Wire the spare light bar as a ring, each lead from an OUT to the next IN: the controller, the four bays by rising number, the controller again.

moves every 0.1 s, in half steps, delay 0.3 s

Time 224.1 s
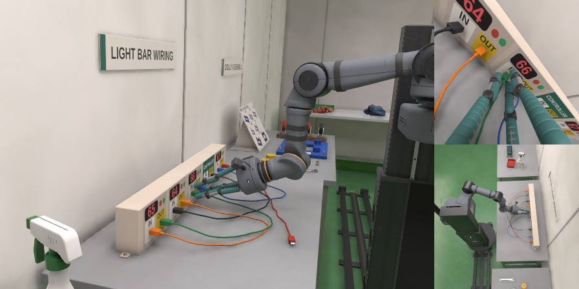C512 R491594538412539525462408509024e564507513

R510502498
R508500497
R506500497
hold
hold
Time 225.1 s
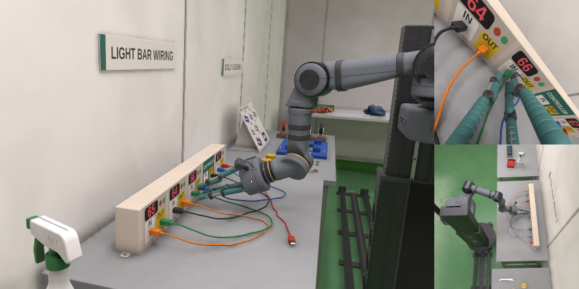C512 R493595537412540525461409510023e565507514

hold
hold
hold
hold
hold
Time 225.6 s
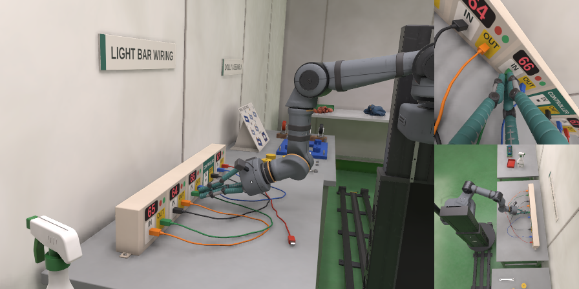C512 R494596537412541525460409511007e565507514

R492494503
R485494505
R479494508500500502500
R471494509
R468494512
R466492512
R466492512
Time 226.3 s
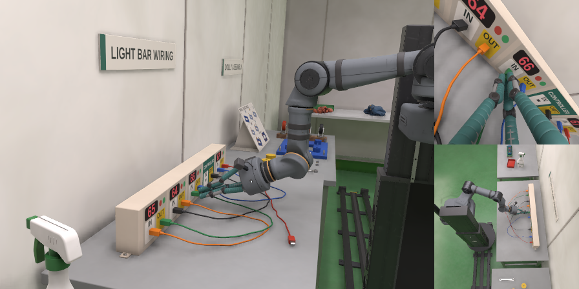C512 R493596537413542525459409512007e564506514

R467492510
R475492508
R485492505
R489492504
R492494503
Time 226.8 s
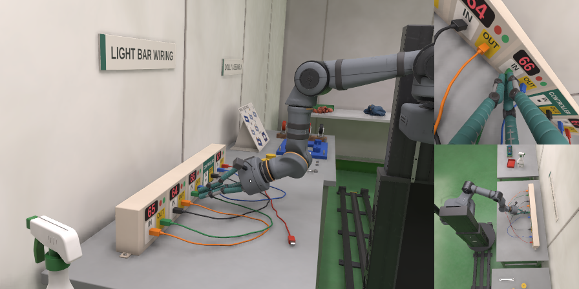C512 R493596537413543525459410512007e564506514

R494494503
hold
hold
R496496503
R500498500
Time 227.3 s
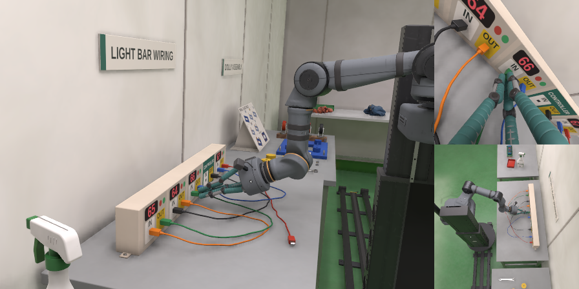C512 R493596537413542525460409511007e564506514

R502500500
hold
R504500499
hold
hold
R504500499500500500515
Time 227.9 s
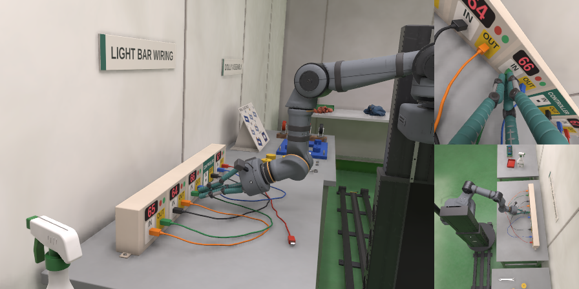C512 R493596537412541525461409511007e565507514

hold
hold
hold
R500502500
hold
R502494500
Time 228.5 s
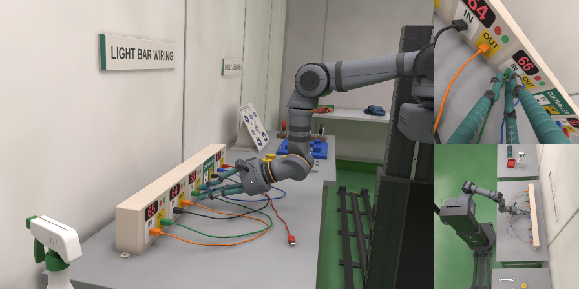C512 R494595537412540525461408510022e565507514

R504482497
R502472489
R498470476
R490478457
R483488438
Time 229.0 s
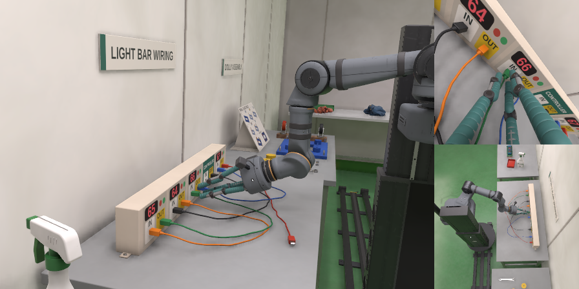C512 R494593537412541525461409511022e565506514

R480496430
R480502434
R483508450
R487516470
R492522487
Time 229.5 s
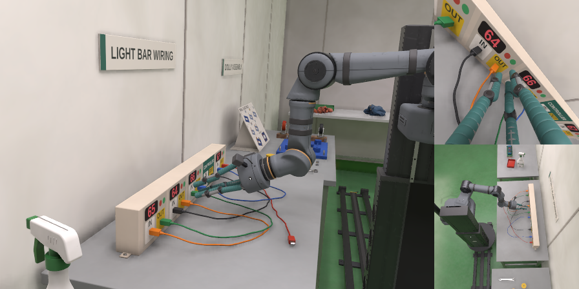C512 R491589523412541525461409511022e563501502

R495524497
R496516501
R498510500
hold
R500502500
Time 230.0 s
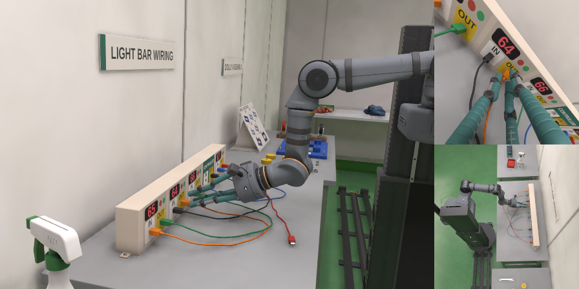C512 R488594517412541525461409511022e562506494

R500502500500500500478
hold
hold
hold
hold
